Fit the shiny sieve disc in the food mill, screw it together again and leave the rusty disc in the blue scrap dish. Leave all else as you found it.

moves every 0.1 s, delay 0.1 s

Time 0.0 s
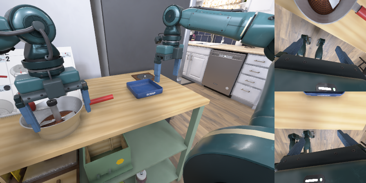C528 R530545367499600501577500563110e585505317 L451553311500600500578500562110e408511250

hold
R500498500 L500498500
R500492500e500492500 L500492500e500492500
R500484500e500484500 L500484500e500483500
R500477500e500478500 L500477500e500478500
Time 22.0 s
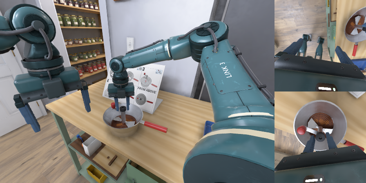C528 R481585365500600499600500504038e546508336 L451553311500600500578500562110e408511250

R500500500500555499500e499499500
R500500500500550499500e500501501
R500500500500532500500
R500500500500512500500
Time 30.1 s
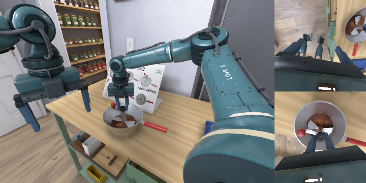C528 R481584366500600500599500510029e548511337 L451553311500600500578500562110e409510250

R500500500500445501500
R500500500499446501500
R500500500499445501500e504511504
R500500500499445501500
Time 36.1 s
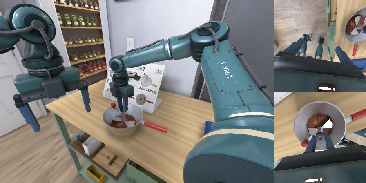C528 R481584366500600500578500438029e547508336 L451553311500600500578500562110e408510250

R500500500500446500490
R500500500500445500500
R500500500499445500500
R500500500499445500500
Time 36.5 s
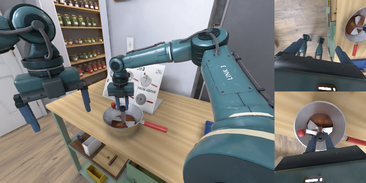C528 R481584366500600501600500508028e548512338 L451553311500600500578500562110e408510250

R500500500499446500500e504510504
R500500500500445500500
R500500500499445500500
R500500500499446500500
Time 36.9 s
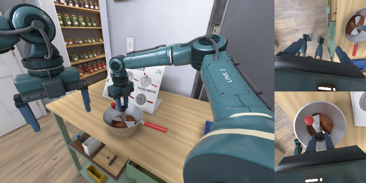C528 R481584366500600501564499577028e550515339 L451553311500600500578500562110e408510250

R500500500499445500500
R500500500499445500500e501500500
R500500500499445501500
R500500500499445500500
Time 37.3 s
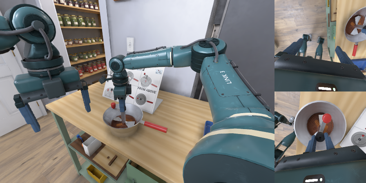C528 R481584366501600501489499599028e550517340 L451553311500600500578500562110e408511250

R500500500499445500500e499498499
R500500500499445500500
R500500500499444500500
R500500500499445500500e499500500
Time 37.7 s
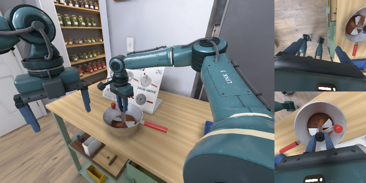C528 R481584366500600501421499562028e551517340 L451553311500600500578500563110e408511250

R500500500499445499500
R500500500499445499500
R500500500499445499500
R500500500499444499500e497496499
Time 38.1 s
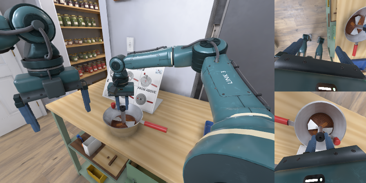C528 R481584366500600501401500487028e551518340 L451553311500600500578500562110e408510250

R500500500499445499500
R500500500499449500500
R500499500500467500500
R500498500
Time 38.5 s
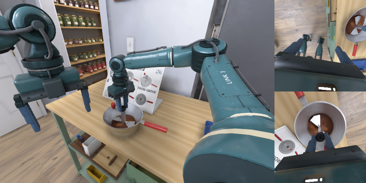C528 R481584366500600500439500420028e551518340 L451553311500600500578500562110e408510250

R500497500500498500500
R500497500
hold
hold
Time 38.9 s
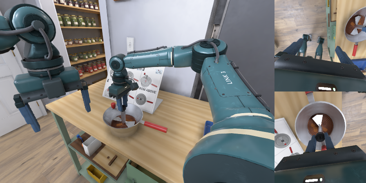C528 R482583366500600500449501414028e551518340 L451553311500600500578500562110e408511250

hold
R500489500
R502479500500502500500
R511478503500511500500
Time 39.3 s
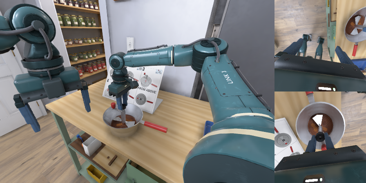C528 R481580365500600500448500414028e551517339 L451553311500600500578500562110e408510250

R524485507500521500500
R538499511500528500500
R547511513500531499500
R551518513500532499500
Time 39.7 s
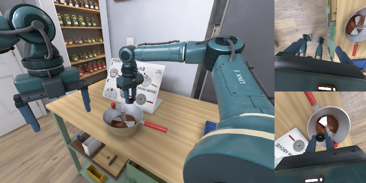C528 R493576369500600500424500435028e559516337 L451553311500600500578500562110e408511250

R552519514500534500500
R551520514501536500500
R551521514500537499500
R552521514500537499500
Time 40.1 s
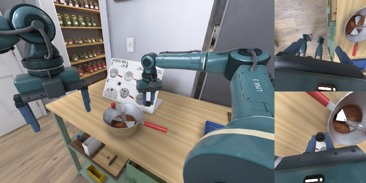C528 R515584375500600500402500481028e575523333 L451553311500600500578500562110e408511250

R552520514500537499500
R551520514501536499500
R551520514501535499500
R550522514500534500500
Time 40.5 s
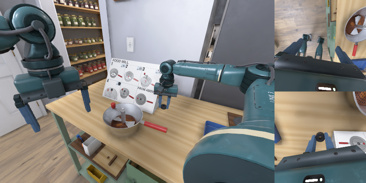C528 R537593381500600500406500534028e588533328 L451553311500600500578500562110e408511250

R545524513500532500500
R536527510500530499500
R524528506501525499500
R511525503501515499500
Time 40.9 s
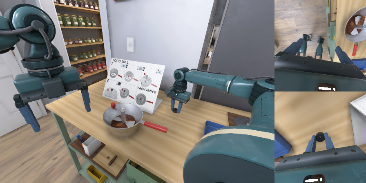C528 R554604385500600500431500573028e595542323 L451553311500600500578500562110e408511250

R504519501
R500512500500501500500
R499508500
hold
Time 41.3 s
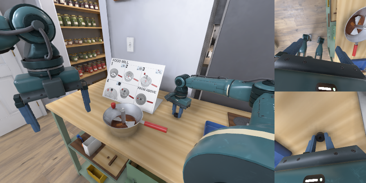C528 R556612386501600500438500579028e595543323 L451553311500600500578500562110e408511250

R500501500
hold
hold
hold
R499501500500499501500
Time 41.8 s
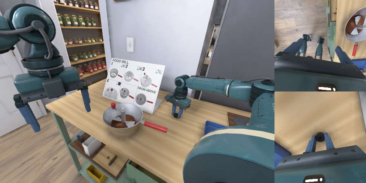C528 R556612386501600500438500578028e595543323 L451553311500600500578500562110e408510250

R499503500
R500504500
R500500500
hold
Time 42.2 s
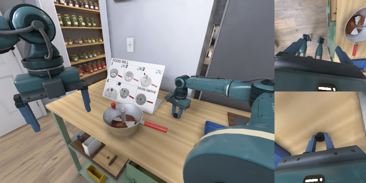C528 R556612386500600500437500578028e595543324 L451553311500600500578500562110e408511250

hold
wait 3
R501500500500500500518
hold
hold
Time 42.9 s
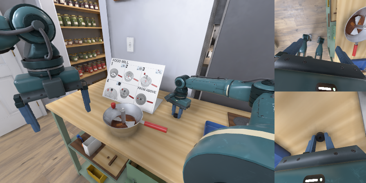C528 R556612386500600500437500578033e595543323 L451553311500600500578500562110e408511250

hold
R500498500
R500488500
R497478499500501500500
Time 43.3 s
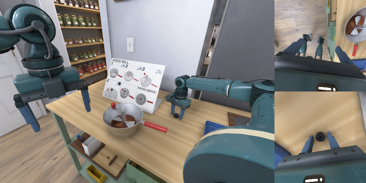C528 R556612386500600500437500578046e595543323 L451553311500600500578500562110e408511250

R487469496500506500500
R475466493500512499500
R460468490500516499500
R451473487500517500500
